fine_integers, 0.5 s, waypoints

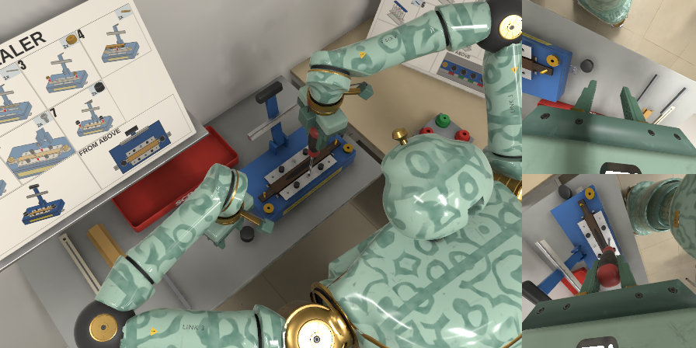R 410 -26 233, 0 1 -100, -100 9 0, 29. L 359 231 142, 1 0 -100, -28 96 0, 44. Base. Camera 1 392 1096, 41 -27 -87, -55 -83 1
41031,-2609,23316,-21164,23109,117,2863,35885,23073,14232,-4504,31033,25,4397,0,0,0

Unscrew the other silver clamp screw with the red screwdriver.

41074,-2680,22902,-24639,19391,124,44,35901,23071,14218,-4503,31034,24,4397,6,-11,-3
